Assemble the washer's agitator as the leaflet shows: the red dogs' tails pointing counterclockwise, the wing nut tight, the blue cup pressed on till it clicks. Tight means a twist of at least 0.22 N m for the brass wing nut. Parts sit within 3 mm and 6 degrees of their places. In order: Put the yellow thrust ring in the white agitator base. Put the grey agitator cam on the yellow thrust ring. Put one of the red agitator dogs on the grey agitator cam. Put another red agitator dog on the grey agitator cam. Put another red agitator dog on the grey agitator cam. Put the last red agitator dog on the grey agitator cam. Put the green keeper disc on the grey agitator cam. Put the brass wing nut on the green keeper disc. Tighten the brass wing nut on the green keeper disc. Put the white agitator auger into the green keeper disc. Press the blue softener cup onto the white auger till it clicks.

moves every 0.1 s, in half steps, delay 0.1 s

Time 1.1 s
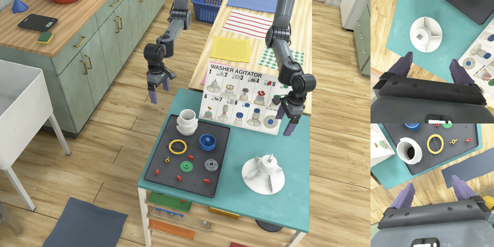C549 R482745497510599489453496412094e502702588 L612744456489598487492512599094e613699551

hold
B500498495
B500493481
B500486463
B500481449
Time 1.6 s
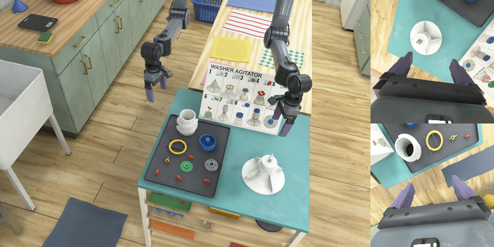C549 R476745500510599489450496414094e500702589 L605744454488599487496512599094e611699550

B501478440
B502477437
B502478441
B501482451
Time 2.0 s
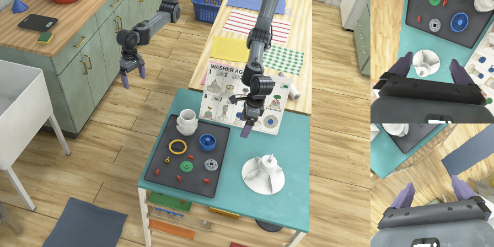C549 R447745520508599487435495424094e488702603 L565744452486599490514512598094e590699545

B501487467
B501494484
B501497490
B503494480
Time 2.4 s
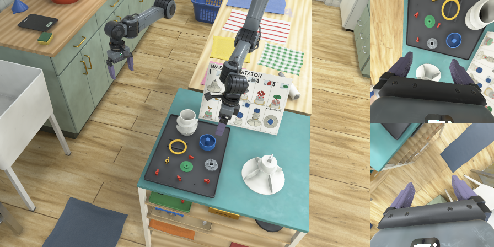C549 R435745532507599487428495430094e482702613 L546744454485599491523512597094e577699544

B505488462
B507482447
B509479439
B509478437
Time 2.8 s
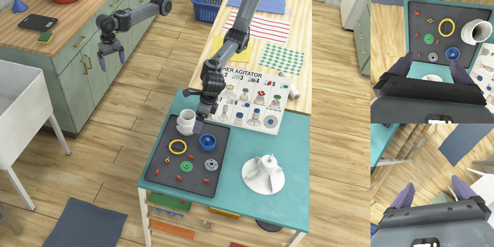C549 R419745548505599486420496440094e477702621 L520744456484598493535512593094e564699542

B508480441
B507484451
B505489465
B502494483
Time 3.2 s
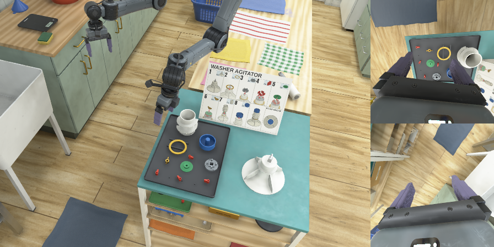C549 R400745573503599485411496454094e469702635 L484744465483599496550512586094e541699543

B502497490
B505495481
B509490463
B512486448
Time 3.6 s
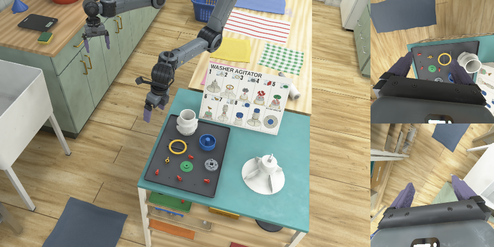C549 R396745580502599485409496459094e467702640 L473744468483599497554512583094e534699543

B514483439
B515482437
B515483441
B512486451
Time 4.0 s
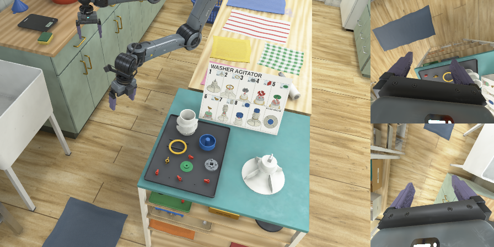C549 R380745609499599485403495477094e463702653 L436744485483599500569512572094e512699546

B508491465
B504496483
hold
hold
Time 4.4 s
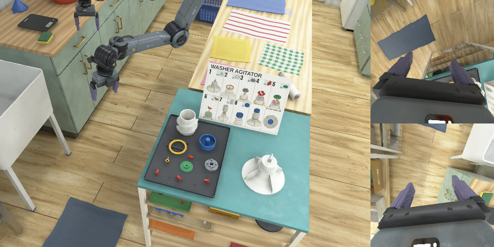C549 R375745623498599485401496485094e461702661 L420744495483599501575512565094e497699550

hold
hold
hold
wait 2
L497496497497502500500
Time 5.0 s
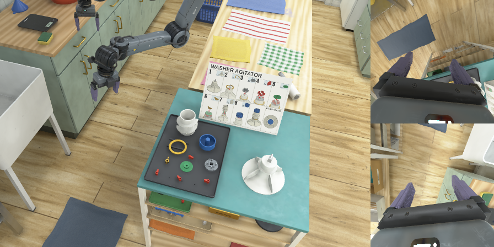C549 R376745623498599485401496485094e461702661 L421744494483598501575512565094e498699550

L495488491493508498500
L492478483487516498500
L488468478482524498500
L485458475476532498500
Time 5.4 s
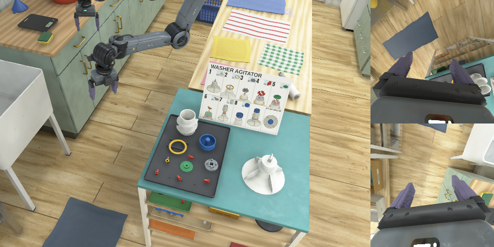C549 R376745623498599485401496485094e461702661 L419741491484599496580516557094e498699547

L481450474470540495500
L480446475465546492500
L480444478461554487500
L482444484457560483500
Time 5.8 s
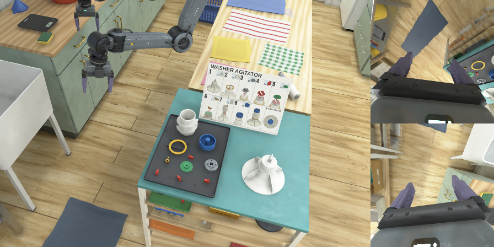C549 R375745623498599485401496485094e461702661 L415730486485596477595521524094e501697539

L482448489453566478500
L482452495450570475500
L483456499449574471500
L483462499446580468500
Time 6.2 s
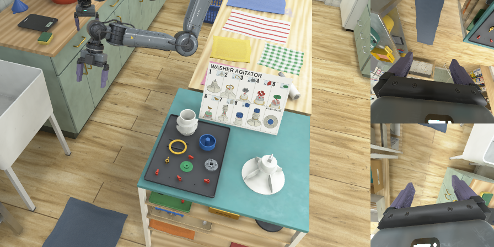C549 R376745623498599485401496485094e461702661 L411717484481583448592497461094e509691520

L482470501445582467500
L486482502446584463500
L494494505451586458500e535438426
L508510506454586456500e537430428
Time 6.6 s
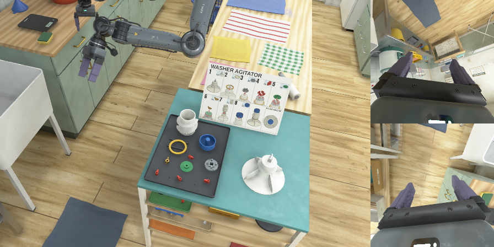C549 R375745623498599485401496485094e461702661 L408713485466568435553456427094e515683508

L528526501459582450500e542428434
L550544498464578443500e545430445
L574556492470572441500e549426450
L603566484476564438500e553426457
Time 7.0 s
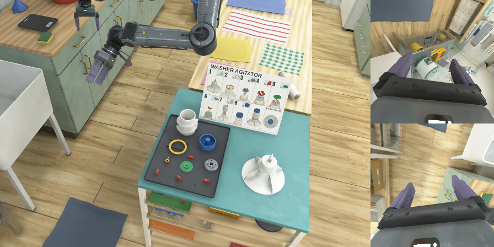C549 R375745623498599485401496485094e461702661 L416720485453565440482427434094e523667493

L627570478483558437500e555426465
L643568474488550437500e556430472
L655560474494542437500e552434479
L659548475499534441500e549438485
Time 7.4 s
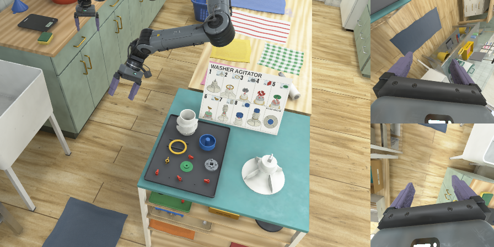C549 R376745623498599485401496485094e461702661 L445735480464578450427442463094e536650485

L659538478505528446500e550444492
L652528485506522451500e545454496
L639520491507518458500e540458499
L621512495508514465500
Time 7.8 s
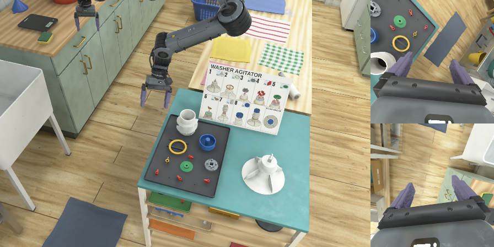C549 R376745623498599485401496485094e461702661 L480742476488590457405477480094e547638483

L601506497508508471500
L579504500507506478500
L552502501505504485500
L528500501503502492500
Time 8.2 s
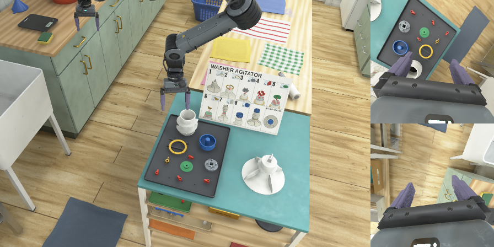C549 R376745623498599485401496485094e461702661 L501744476503593463401498486094e554631483

L508500500
hold
hold
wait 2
R500506500 L499506501
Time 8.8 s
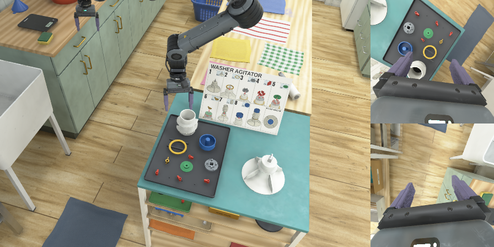C549 R376745623498599485401496485094e461702661 L503744476505593464401500487094e555630484

R500516500e500516500 L499516501e497516500
R500528500e500532500 L500528500e499530499
R500538500e500542500 L500536500e500540500
R500544500e500542500 L500544500e500544500
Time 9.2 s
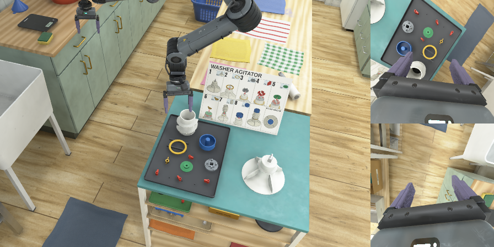C549 R375751623498599485401496485094e461708661 L503750476505593464401500487094e554636484

R500552500e501542499 L500552500e496548498
R500552500e501542499 L500552500e496546498
R500544500e500542500 L499544499e499544499
R500540500e500542500 L500540500e500542500
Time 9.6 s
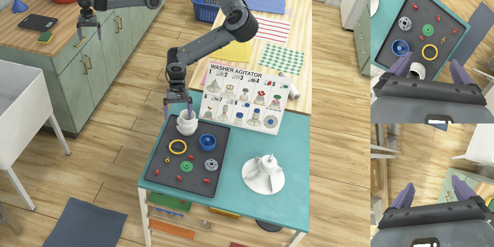C549 R376762623498599485401496485094e461717661 L503761476505593464401500487094e554646483

R500540500e500542500 L501540501e500542500
R500542500e500542500 L500542500e500542500
R500542500e500542500 L501542499e500542500
R500542500e500542500 L500542500e500544500
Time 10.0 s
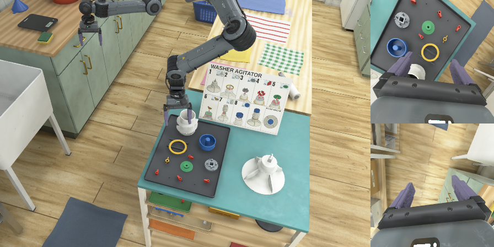C549 R375771623498599485401496485094e461726661 L503770476505593464401500487094e554656484

R500542500e500542500 L500542500e500544500
R500540500e500542500 L500542500e500542500
R500540500e500542500 L500540500e500542500
R500542500e500542500 L500540500e500542500
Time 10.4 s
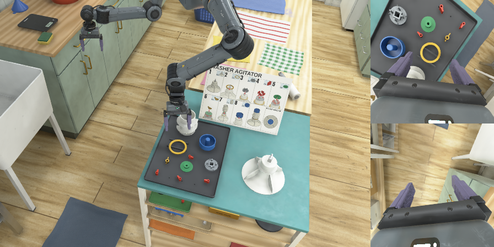C549 R376779623498599485401496485094e461733661 L503778476505593464401500487094e554663484

R500542500e500542500 L500542500e500542500
R500542500e500542500 L500542500e499542499
R500542500e500542500 L500542500e500542500
R500540500e500542500 L500540500e500542500
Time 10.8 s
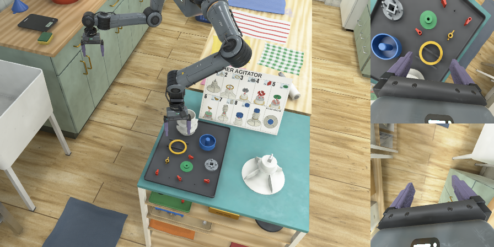C549 R375789623498599485401496485094e461743661 L503787476505593464401500487094e554672484

R500532500e499542501 L500534500e503538500
R500522500e499536501 L500522500e503530500
R500512500e499520501 L500512500e503518500
hold
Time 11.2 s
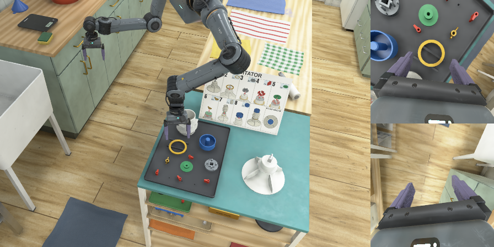C549 R376795623498599485401495485094e461752661 L503794476505593464401500487094e554680484

hold
hold
R500502500
hold
L502508496
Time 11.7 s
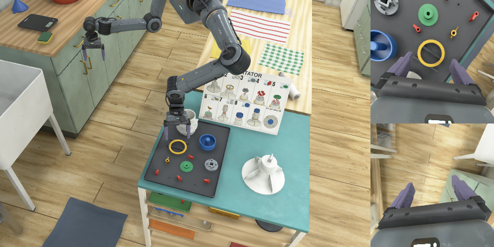C549 R376795623498599485401496485094e461752661 L503794476505593464401500487094e555681484

L503524492499498499500
L503536489497498500500
L502538487497500500500
L503534486497500500500
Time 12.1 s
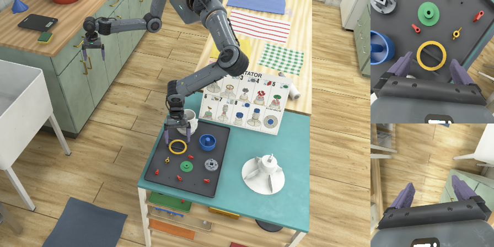C549 R376795623498599485401496485094e461752661 L503801474506592462401501486094e553684483

L503528489
L500522492
L500520492
L500514494
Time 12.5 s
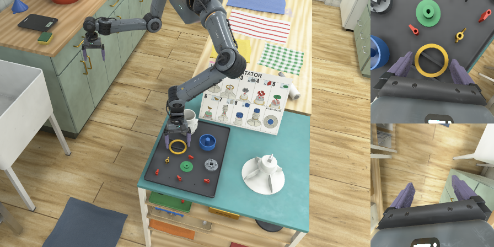C549 R376795623498599485401496485094e461752661 L504805472506592462401500486094e551686483

hold
hold
L500500500
hold
L500500500500500500487
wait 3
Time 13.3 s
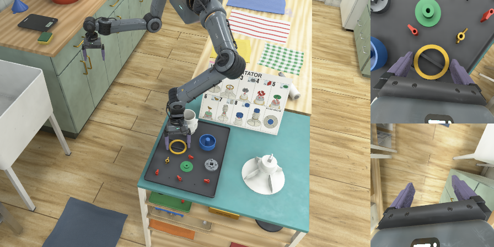C549 R376795623498599485401496485094e461752661 L504807471506592462401500486094e551687483

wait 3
L500500500500500500492
hold
hold
L500480500
L501454499
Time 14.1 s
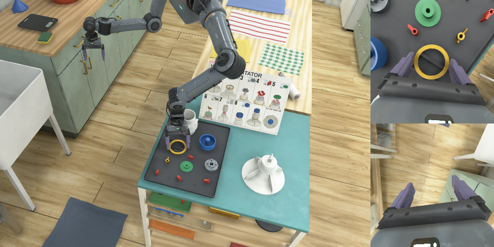C549 R375795623498599485401496485094e461752661 L504805471506592462401500486086e551686483

L503424497500496500500
L509402498500494500500
L517390495500492500500
L529388490501490499500
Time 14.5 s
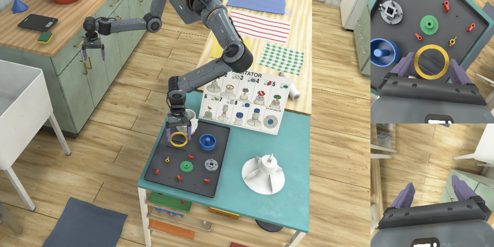C549 R375795623498599485401496485094e461752661 L506785471507592462402500482086e559675485

L545392483501490499500
L562402478500490500500e572440537
L582424471500488500500e577440548
L596446466501488499500
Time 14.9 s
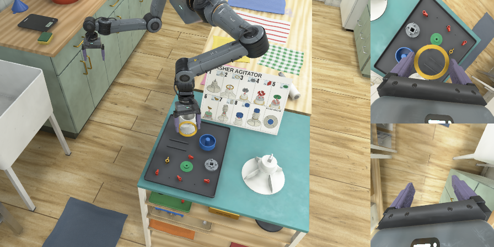C549 R375795623498599485401496485094e461752661 L516765467509592463403500475086e570665490

L606468462501488499500
L611486460500488500500
L613498461499488501500
L613500461500490500500e542470551
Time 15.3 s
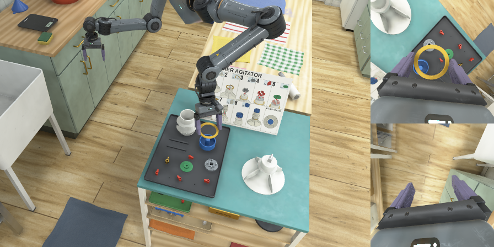C549 R376795623498599485401496485094e461752661 L540760459513592464406500466086e585652502

L613500461500490500500e538480547
L613500461500488500500e528482539
L613500461500488500500e521488532
L612500459499488499500e519494526
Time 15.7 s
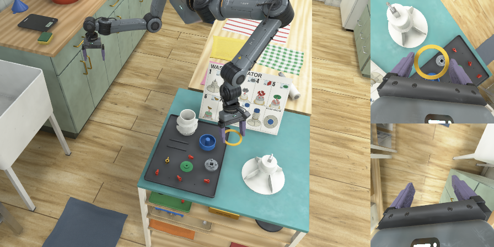C549 R376795623498599485401496485094e461752661 L565760450516593466409500458086e593646513

L612502459499490499500
L612506459500490500500
L611518460500490500500
L603532464500490500500
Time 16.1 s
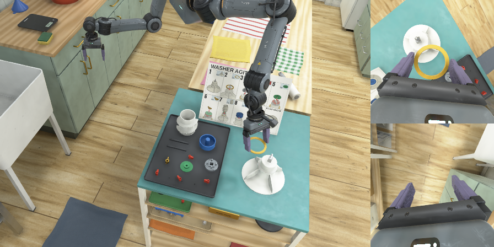C549 R376795623498599485401496485094e461752661 L590761441519593467413500451086e595646516

L576554473499492501500e499544479
L549568482499494499500e495550474
L520560492
L504540499
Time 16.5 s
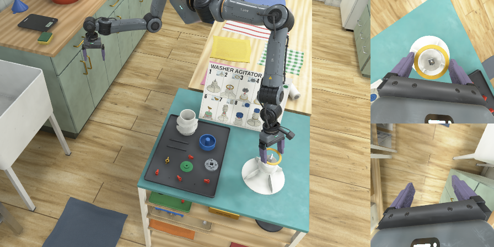C549 R376795623498599485401496485094e461752661 L605773435521592468415501447086e595654512

L499522501
hold
L497502500
hold
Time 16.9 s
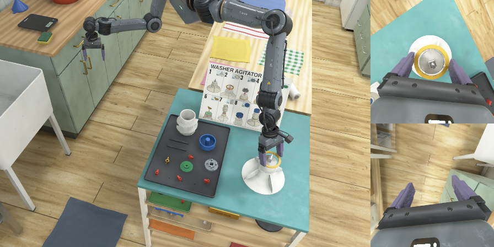C549 R376795623498599485401496485094e461752661 L605777435521592468415501447086e594658510

hold
L500500500
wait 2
L499512501
L499524501500500503500
L499530501
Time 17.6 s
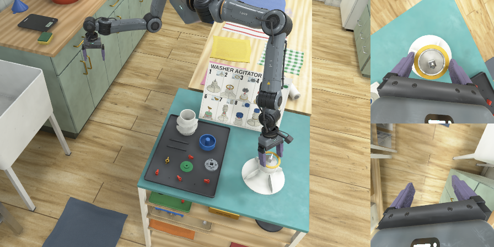C549 R376795623498599485401496485094e461752661 L605778436521592468415501447086e594658509

L500528500
L500526500
L500524500
L500520500
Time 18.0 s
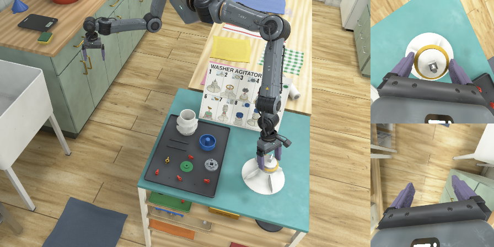C549 R376795623498599485401496485094e461752661 L605784436520593468415500447086e592662507

L499516499
hold
L499502501
hold
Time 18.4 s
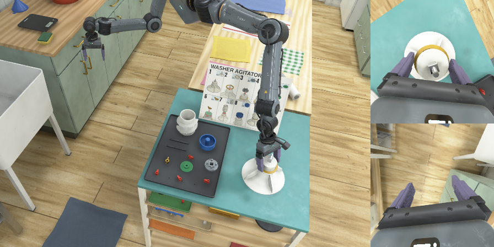C549 R376795623498599485401496485094e461752661 L605788436520593468416500446086e591664505

hold
L500502500500500500510
hold
hold
hold
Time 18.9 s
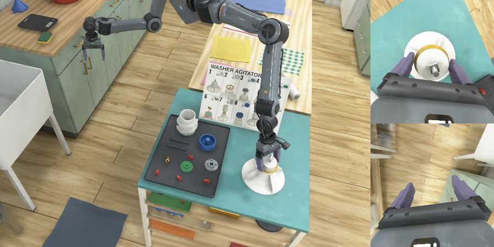C549 R376795623498599485401496485094e461752661 L605788436520592468415500447094e591664505

hold
hold
L500482500
L500460500e515478519
L500436500500498500500e520466528
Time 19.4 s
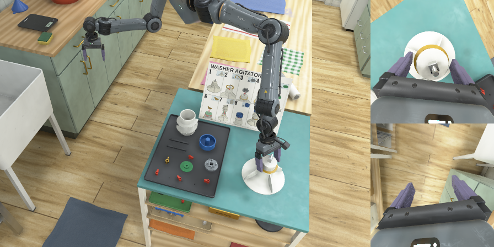C549 R375795623498599485401496485094e461752661 L605785436520592468415500447094e593662507

L489424502
L454444510500494500500
L416476518500488500482
L396502523500484500500
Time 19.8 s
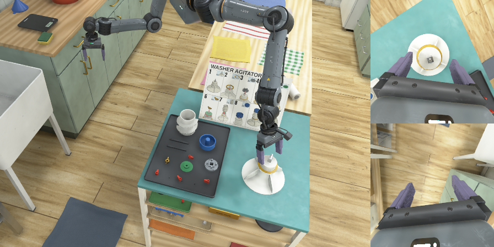C549 R376796623498599485401496485094e461752661 L601773437521592468417500445094e595655511

L394516521500484500500
L396524523501484501500e475532464
L396528523501482501500
L396532523500482500500
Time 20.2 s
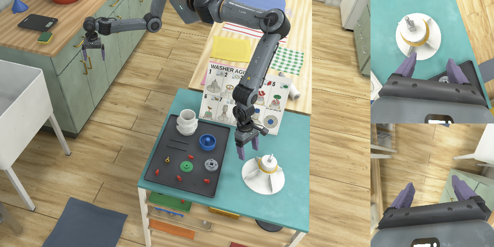C549 R376795623498599485401496485094e461752661 L578775442524593471424500435076e590658506

L399534523501482499500
L400538524501484499500
L403542522500484500500
L419552518500486500500
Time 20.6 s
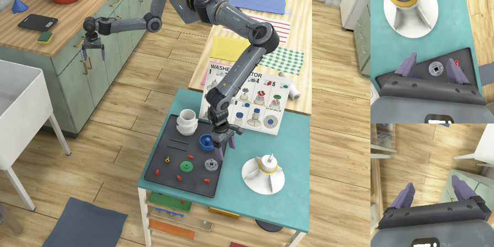C549 R376795623498599486401496485094e461752661 L555782447529592475434500425076e579666495

L439560513500490500500
L469554507500494500500
L491540502
L501520499
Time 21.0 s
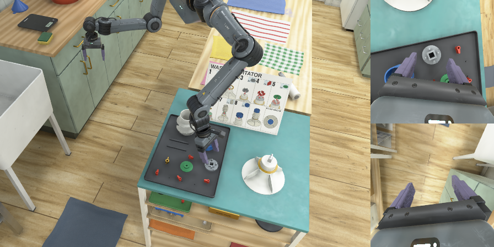C549 R375795623498599486401495485094e461752661 L542794450531592477440500420076e565674487

L503508500
L500502500
hold
hold
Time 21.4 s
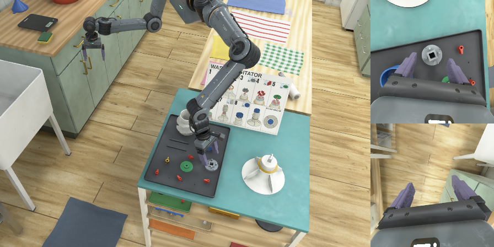C549 R376795623498599485401496485094e461752661 L542797450530592477440500420076e563675486

hold
L507518496501500501500
L512536492
L510540490
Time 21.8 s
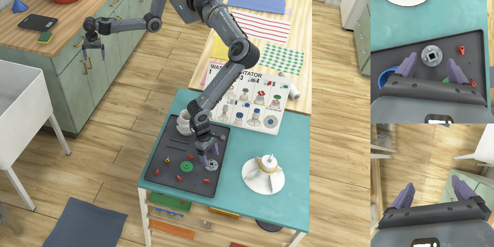C549 R376795623498599485401496485094e461752661 L543801449530593478440500420076e561677486

L509534492
L507528493
L509520495
L504512499
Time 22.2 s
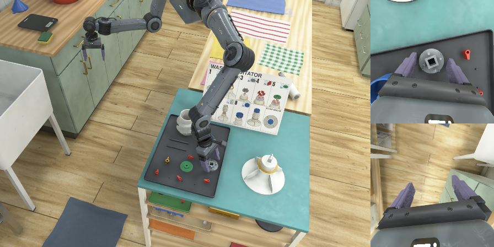C549 R376795623498599485401496485094e461752661 L545807447530593478440500420076e558679485

L501504499
hold
hold
L500498500500500500481
hold
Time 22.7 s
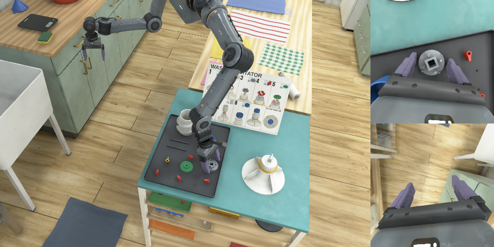C549 R376795623498599485401496485094e461752661 L545808447530593478440500420076e557680484

L500500500
hold
hold
hold
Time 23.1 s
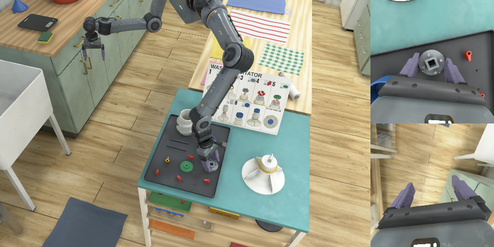C549 R376795623498599485401496485094e461752661 L545808447530593478440500420063e557680484

hold
L500500500500500500492
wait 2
L500480500
L503456500
L513428496500504500500
L529412493500508500500e577456530
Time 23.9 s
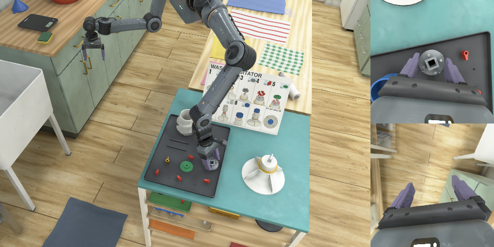C549 R375795623498599485401496485094e461752661 L545803447530593478440500420062e561677485

L557412488500512500500
L581422485500516500500
L596428483500518500500
L598434480500520500500
